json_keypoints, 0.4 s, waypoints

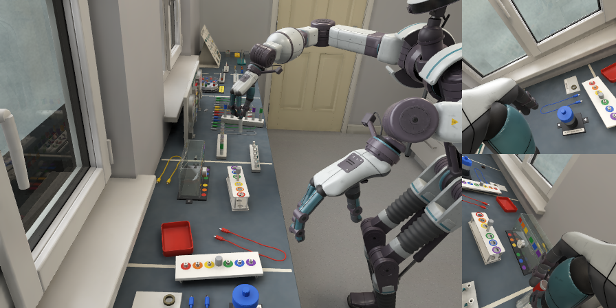R 729 -115 214, 3 1 -100, 69 73 3, 4, tips 22 45 152, 34 70 154, 9 69 154. L 489 674 309, 0 0 -100, -90 -44 0, 119, tips 22 14 152, 30 -130 154, 6 -130 154. Base. Camera 643 1279 777, 8 -88 -48, -99 -11 4
{"right": {"points": [725.9, -116.6, 334.4, 720.8, -124.0, 214.2, 737.3, -106.6, 214.8], "thumb": [21.8, 45.1, 152.3], "index": [34.0, 69.7, 154.3], "middle": [8.7, 69.2, 154.4]}, "left": {"points": [489.4, 673.5, 428.7, 426.9, 643.4, 308.6, 551.9, 704.3, 308.8], "thumb": [21.5, 13.6, 151.9], "index": [29.9, -129.6, 153.6], "middle": [5.8, -130.1, 154.5]}, "base": [0.0, 0.0, 0.000]}

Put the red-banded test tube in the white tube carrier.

{"right": {"points": [711.0, 35.7, 335.8, 707.2, 30.7, 215.5, 722.8, 43.2, 216.2], "thumb": [22.5, 55.7, 149.5], "index": [32.6, 64.4, 152.4], "middle": [8.2, 64.3, 152.2]}, "left": {"points": [489.3, 673.8, 427.9, 426.8, 643.6, 307.8, 551.8, 704.5, 307.9]}, "base": [-0.1, 0.2, 0.000]}
